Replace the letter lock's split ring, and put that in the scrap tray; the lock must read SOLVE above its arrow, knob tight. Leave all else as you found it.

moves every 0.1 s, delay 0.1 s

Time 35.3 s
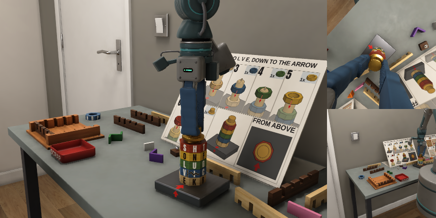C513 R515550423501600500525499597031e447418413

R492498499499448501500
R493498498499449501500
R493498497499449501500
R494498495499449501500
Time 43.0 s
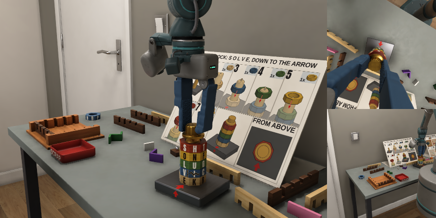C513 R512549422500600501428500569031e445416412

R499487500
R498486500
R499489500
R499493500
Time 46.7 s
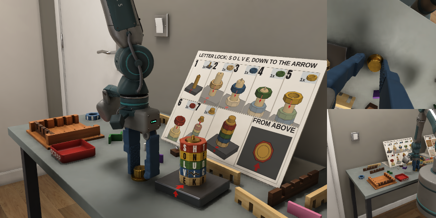C513 R483580437500600500428500569043e450426427

hold
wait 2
R498498501
R497495501
R498486501
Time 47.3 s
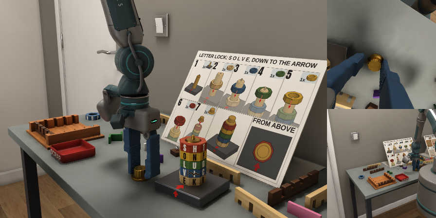C513 R483579437500600500428500569043e450426427

R498477500
R498467499
R499460499
R500455499499499500500
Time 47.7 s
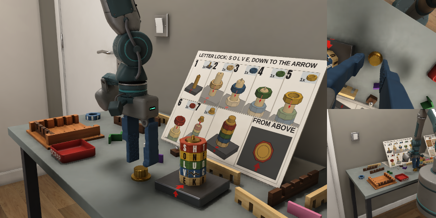C513 R482570438500600500428500569043e445419425

R501454498499499500505
R510457494
R520463489500500501513
R531477484
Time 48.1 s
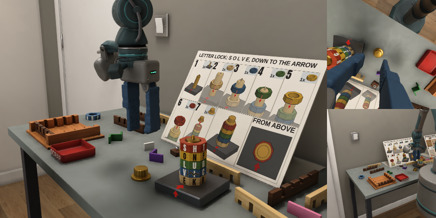C513 R484551437501600500427501568043e434407421

R538490480500500500507
R541498479500499500500
R538501480500499500503
R528503485
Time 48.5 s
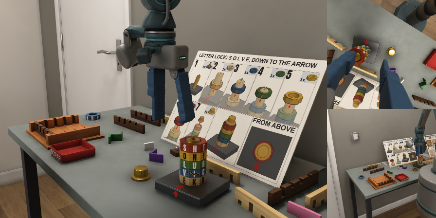C513 R500545429500600500427499568063e438409416

R517505490
R507503496
hold
R500498500
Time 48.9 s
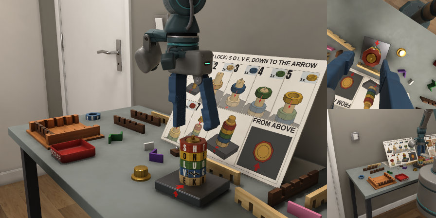C513 R509547424499600501426499568066e443414413

hold
R499500500
R499508500499501499500
R499516500499502499500
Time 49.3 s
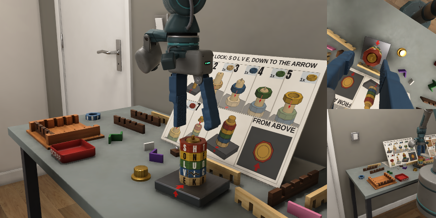C513 R509547424500600500426500568066e443414413

R499520500500502500500
R500518500500501500494
R500512499
R501505498
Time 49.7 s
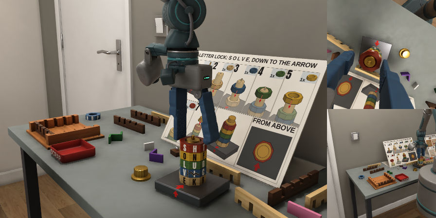C513 R509555424500600499428500570066e447419414

R501501498
hold
hold
R498499500500500500484
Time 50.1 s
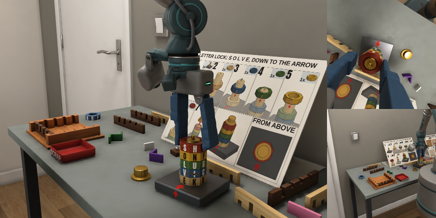C513 R510557424500600499428501569060e448420414

hold
hold
hold
hold
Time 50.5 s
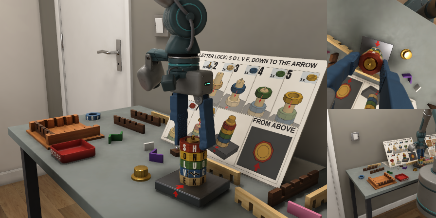C513 R509557424500600499428500569053e448420414

hold
R499497500
R499489500
R499481500
R499478500
R499481500
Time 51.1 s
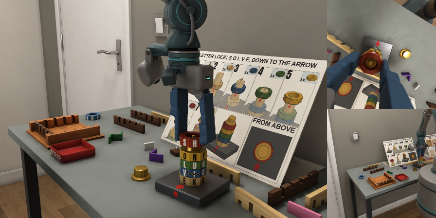C513 R509553424500600500428501569053e446417414

R500489500
hold
R499499499
hold
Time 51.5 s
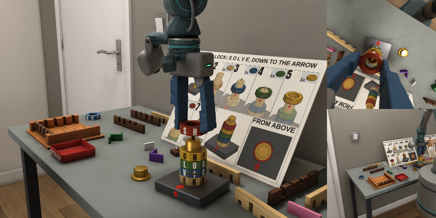C513 R510549424500600499428500569053e444415414

hold
hold
R494491495
R487486489
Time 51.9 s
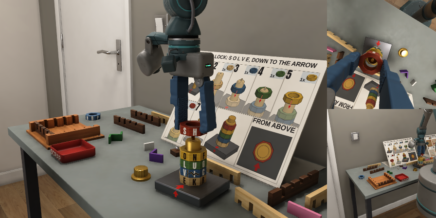C513 R509548424500600499428500569053e444415413

R477495479
R469512471
R467523468
R469529471
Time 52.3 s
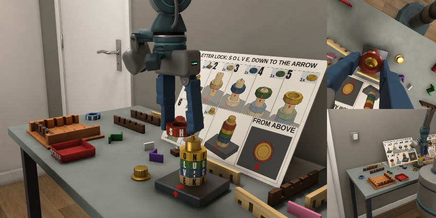C513 R501548416500600500428501569053e440410409

R476537478
R484542486
R493536494
R497525499
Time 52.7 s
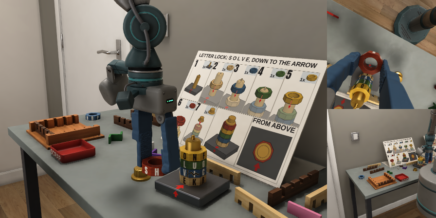C513 R491564406500600500428500569053e445415404

R498512500
hold
hold
hold
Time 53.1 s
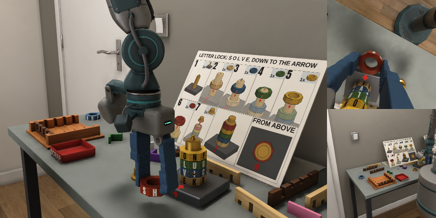C513 R490571405500600499428501569053e450420404

R500505501501499500500
R500512502
R499517501
R499517501
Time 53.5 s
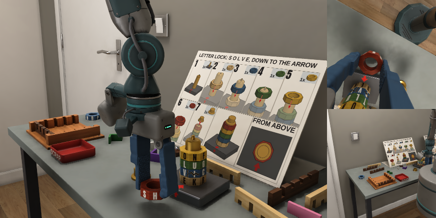C513 R490574405500600500428500569053e451422404

R499513500
R499509500
R499504500
hold
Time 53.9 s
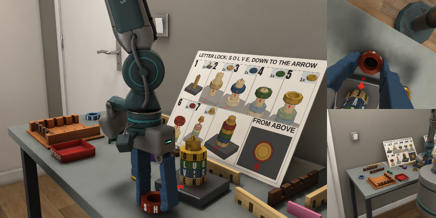C513 R490580406500600500428500569053e455427404

hold
R499499500501500500514
R499499500501500500511
R499500500500500500500
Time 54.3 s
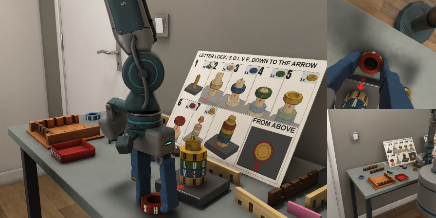C513 R490581406500600500427500569053e455427404

hold
hold
hold
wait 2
R498497502
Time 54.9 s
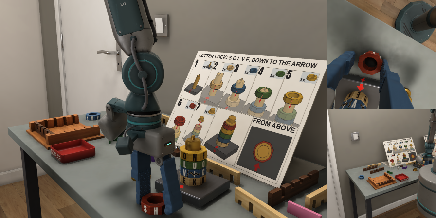C513 R490581405500600500427500569064e455428404

R497494502
R497486502
R498477501
R499467500
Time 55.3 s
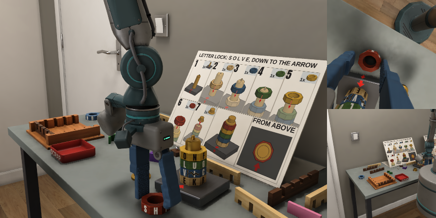C513 R489577406500600500427500569064e454425405

R499461499
R499456500
R500454501
R505455506
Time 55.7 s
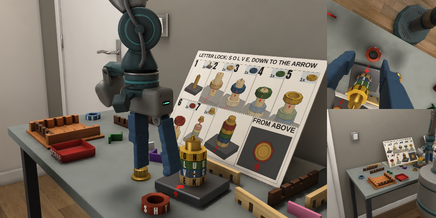C513 R489560406501600500427500569064e444414404

R512460512500500500504
R521473521
R528486528
R531496532
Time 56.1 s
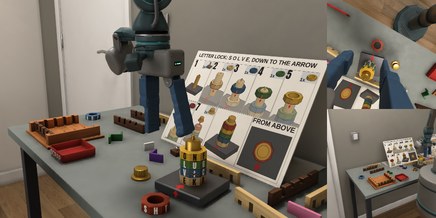C513 R496546413501600501427500569068e436407406

R530500530
R521503523500500500500
R513504514
R505503506500500499503
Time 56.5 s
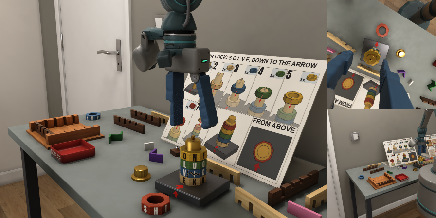C513 R508546424499600500428500569068e442413413

R501500501
hold
R499499500501500500497
R499499500
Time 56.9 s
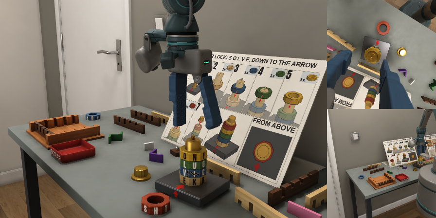C513 R509547425500600500427500569071e443414414

hold
hold
hold
R499507499499501500500
R499515499
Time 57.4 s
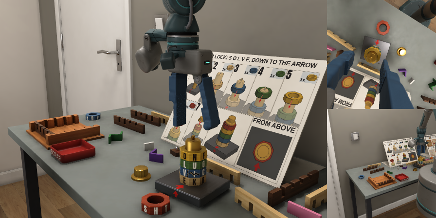C513 R509547425500600501427499569066e443414414

R499522499
R499524499500500499500
R499521499
R499516499500500499494
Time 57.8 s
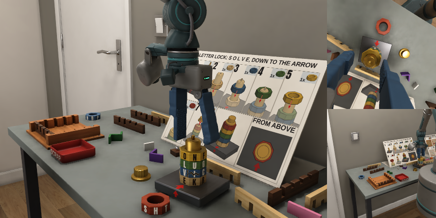C513 R509556425500600500428500570066e447419414

R500510499500500500500
R501505498
hold
R499500499
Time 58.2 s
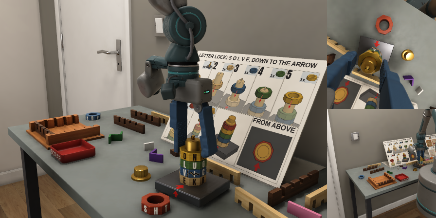C513 R509561424500600500428500570060e450422415

R499499500500500500484
hold
R499499500
hold
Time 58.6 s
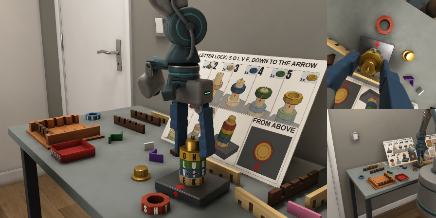C513 R509562424500600500428500570053e451422414

R499498500
R499491500
R499483500
R499476500
R499473500
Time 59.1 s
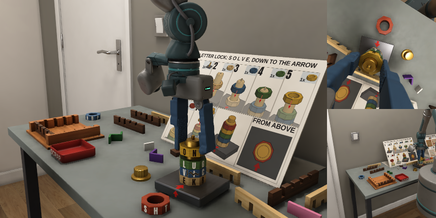C513 R509558424500600500428500570053e449420414

R499476500
R499483500
R499491500
hold
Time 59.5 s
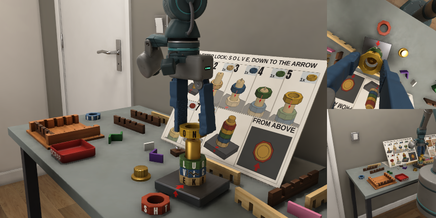C513 R509549424500600500428500570053e444415413

R499499499
hold
hold
hold
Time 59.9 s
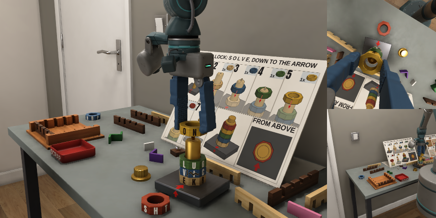C513 R509549424500600500428500570053e444415413

R491495493
R483492485
R473493475
R467498468
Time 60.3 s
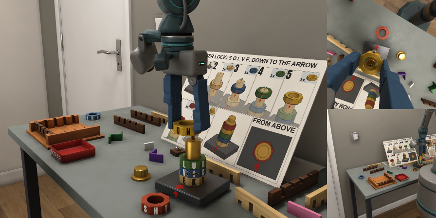C513 R505547420500600500428500569053e442412412

R466508467
R469519471
R479532482
R490540492
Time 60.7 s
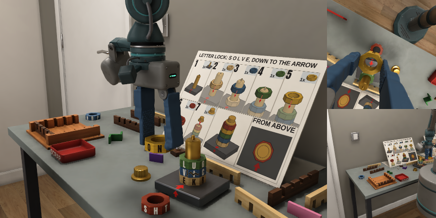C513 R491553406500600500428500570053e438408405

R496535498
R498524500
R498511500
hold
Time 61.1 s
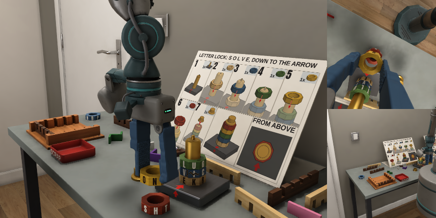C513 R490567405500600499428500570053e446416404

hold
hold
R500505501501499500500
R501512502
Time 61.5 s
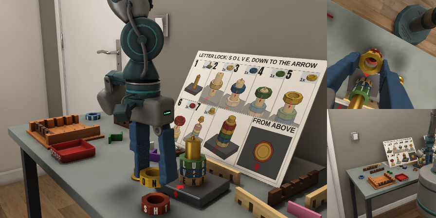C513 R490567405500600500428500569053e447417404

R501517501
R500516501
R499513500
R499509500
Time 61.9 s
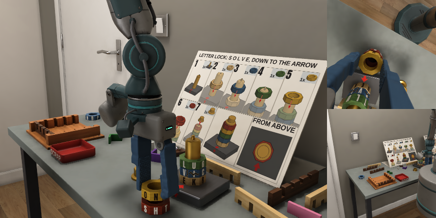C513 R490574406500600500428500569053e451422404

R499504500
hold
R499500500
hold
R499500500500500500514
R499500500500500500511
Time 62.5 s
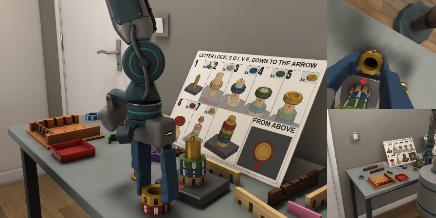C513 R490576406500600500428500569053e453424404

hold
hold
hold
hold
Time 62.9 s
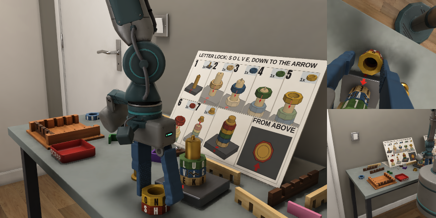C513 R490576405500600500428500569064e453424404

R498497502
R497494502
R497486502
R499477501
R499466500
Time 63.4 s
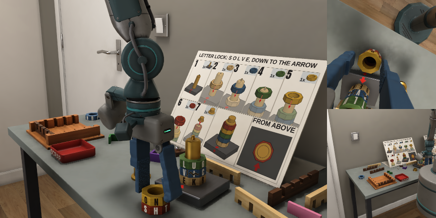C513 R490574406500600500428500569064e451422405

R500457500
R501451502
R505452506
R516462517
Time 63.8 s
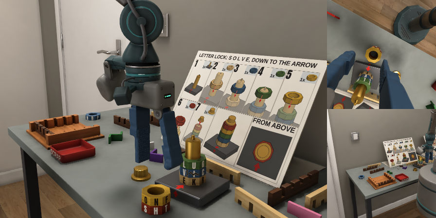C513 R490557406500600500428500569064e440411404

R527475527500500500505
R533489534
R533498533
R525503526500500500497
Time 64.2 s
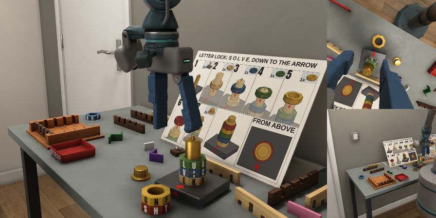C513 R501545417500600500428500569069e438409409

R516505517
R507503508
hold
hold
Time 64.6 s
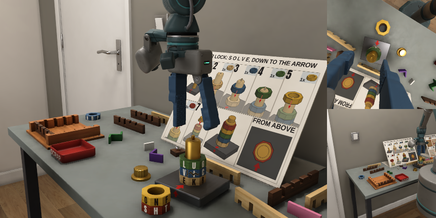C513 R509547425499600500428500569066e443414414

hold
hold
R499499500
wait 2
R498509500
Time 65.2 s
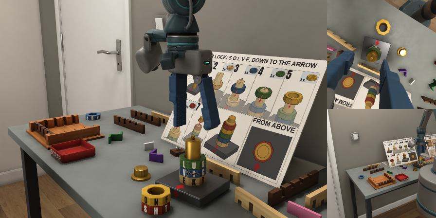C513 R509547425500600500428500569066e443414414

R498520500500501500500
R498529500
R499531500
R499528499
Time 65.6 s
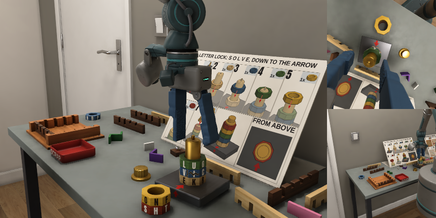C513 R508557425500600500428500570066e447418414

R499522499500500499494
R500514499
R501507498
R501501498500500500500
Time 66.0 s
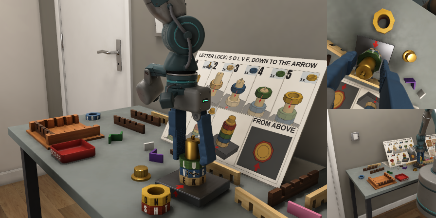C513 R509566424500600500428500570060e452424415

hold
hold
R499499500500500500484
hold
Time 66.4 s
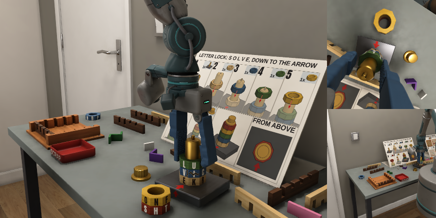C513 R509566424500600500428500570056e452425415

hold
hold
R498497500
R498489500
R499478500
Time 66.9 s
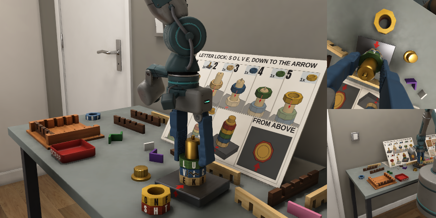C513 R509565424500600500428500570053e452425415

R499468500
R498464500
R499469500
R499477500
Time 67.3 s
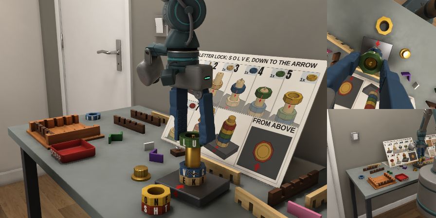C513 R509553424501600500428500569053e447418414

R500488500
hold
R499499500
hold
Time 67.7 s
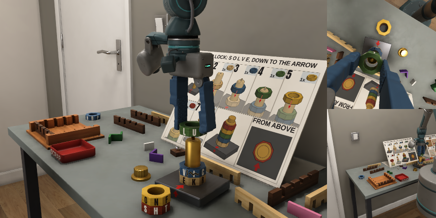C513 R509549424500600500428500570053e444415413

R497498499
R493495494
R486493487
R477493478
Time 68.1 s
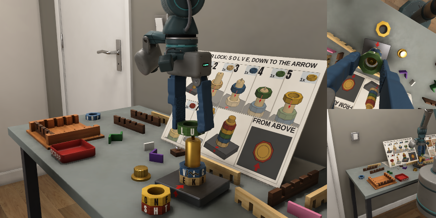C513 R507548422500600500428500570053e443414413

R470497471
R468503469
R470511471
R477524479
